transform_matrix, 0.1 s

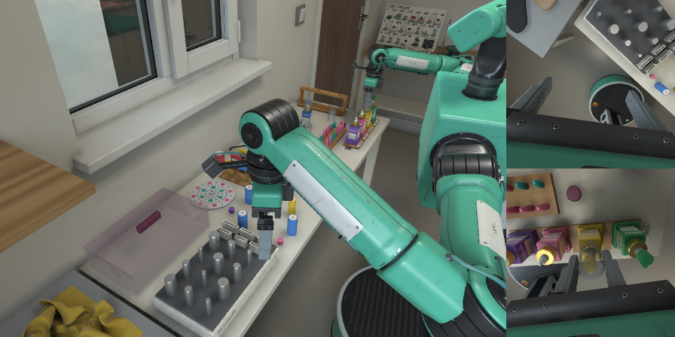R 344 -522 128, 0 1 -100, -8 -100 -1, 35. L 420 554 315, 1 2 -100, 35 -94 -1, 110. Base. Camera 255 1016 783, 31 -77 -56, -93 -38 0
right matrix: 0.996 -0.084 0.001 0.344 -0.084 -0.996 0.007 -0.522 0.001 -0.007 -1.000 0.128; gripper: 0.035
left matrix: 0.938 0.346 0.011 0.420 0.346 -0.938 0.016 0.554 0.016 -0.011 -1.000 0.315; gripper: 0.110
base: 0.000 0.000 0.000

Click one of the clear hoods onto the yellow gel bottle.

right matrix: 0.996 -0.085 0.001 0.344 -0.085 -0.996 0.014 -0.522 0.000 -0.014 -1.000 0.125; gripper: 0.025
left matrix: 0.938 0.346 0.011 0.420 0.346 -0.938 0.015 0.554 0.016 -0.011 -1.000 0.315
